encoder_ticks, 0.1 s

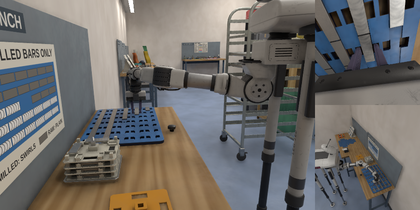R joints -4 97 97 65 80 87 14, 807 -307 22, 0 0 -100, -96 -27 0, 32. Torso joints 577. Base. Camera 462 926 377, 17 -95 -24, -99 -17 -3
2004,3157,3154,2790,2961,3032,2205,32,577,0,0,2048

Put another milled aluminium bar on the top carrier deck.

2004,3157,3154,2790,2961,3033,2205,16,577,0,0,2048
